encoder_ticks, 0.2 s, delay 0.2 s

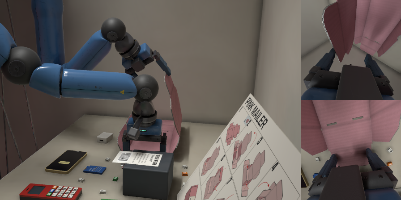R joints -40 39 48 10 -84 -78, 498 182 817, -8 16 -98, 89 45 0, 94. L joints 4 -5 138 -40 -105 -88, 401 374 1019, 28 64 -72, -81 -24 -53, 94. Torso joints 689. Base. Camera 1038 -620 1233, -53 81 -24, 83 55 3
1596,2486,2592,2162,1089,1164,94,2092,1988,3620,1595,857,1045,94,689,0,0,2048

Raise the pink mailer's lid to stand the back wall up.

1597,2495,2556,2164,1113,1167,94,1893,1798,3647,1423,845,1219,94,688,0,0,2048
